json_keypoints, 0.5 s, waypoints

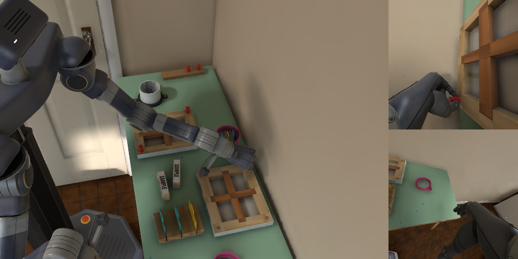R 406 -336 183, -8 16 -98, 97 -20 -11, 96, tips 15 -12 123, 21 106 124, 4 106 125, -13 107 122, -28 104 102. L 662 232 43, 20 53 -82, -95 30 -3, 1, tips 13 -35 124, 16 -56 126, 7 -45 62, -10 -43 56, -22 -41 51. Base. Camera 642 -655 1163, -14 66 -73, 98 22 2
{"right": {"points": [415.4, -354.7, 301.6, 349.6, -324.1, 189.8, 462.6, -347.0, 177.2], "thumb": [15.0, -12.1, 123.1], "index": [21.1, 105.7, 124.2], "middle": [3.9, 106.3, 125.3], "ring": [-12.5, 106.7, 121.6], "little": [-28.2, 104.4, 102.2]}, "left": {"points": [638.1, 167.4, 141.5, 651.6, 234.7, 42.6, 671.8, 228.4, 43.3], "thumb": [12.7, -34.7, 123.8], "index": [16.0, -56.3, 125.5], "middle": [6.6, -45.4, 62.2], "ring": [-10.4, -43.2, 55.7], "little": [-21.9, -41.4, 51.1]}, "base": [0.0, 0.0, 0.000]}

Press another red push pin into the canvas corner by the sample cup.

{"right": {"points": [415.5, -354.4, 301.3, 349.6, -323.9, 189.4, 462.6, -346.9, 176.8]}, "left": {"points": [638.7, 167.6, 138.1, 652.8, 234.8, 39.2, 671.8, 228.8, 39.9], "thumb": [12.4, -34.8, 123.9], "index": [15.5, -56.1, 125.7], "ring": [-10.6, -43.5, 55.4], "little": [-21.2, -40.6, 51.3]}}
